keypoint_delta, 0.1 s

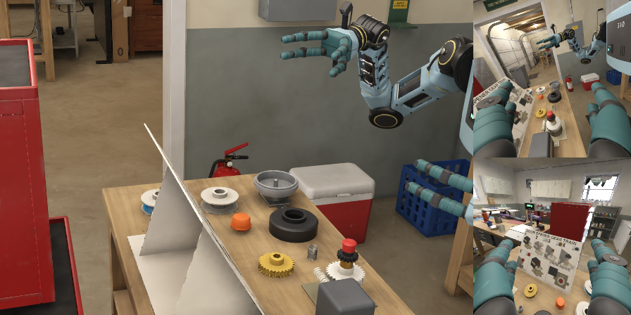R 169 316 1279, -70 10 -70, -71 -6 70, 112, tips 19 -66 131, 19 66 131, -19 66 131, -19 -66 131. L 350 402 860, -32 6 95, 92 27 29, 112, tips 19 66 131, 19 -66 131, -19 -66 131, -19 66 131. Base. Camera 718, 2 40 92, 100 -5 0

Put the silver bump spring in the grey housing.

R497502505499500501499501501 L497499505500501500500501500 B509543527
